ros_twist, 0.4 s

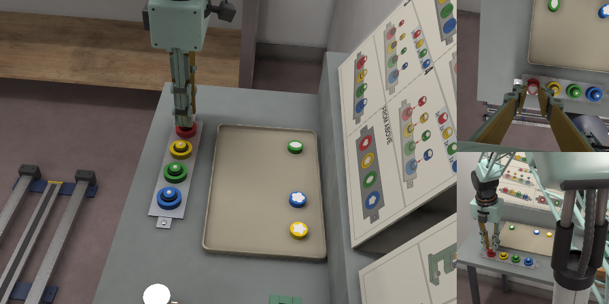R 622 650 61, 0 0 -100, 0 -100 0, 28. Camera 756 -47 635, -5 72 -70, 99 10 3

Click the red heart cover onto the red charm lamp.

twist: {linear: {x: 0.001, y: -0.002, z: -0.018}, angular: {x: 0.00, y: 0.00, z: 0.00}}
gripper: {position: 0.001}
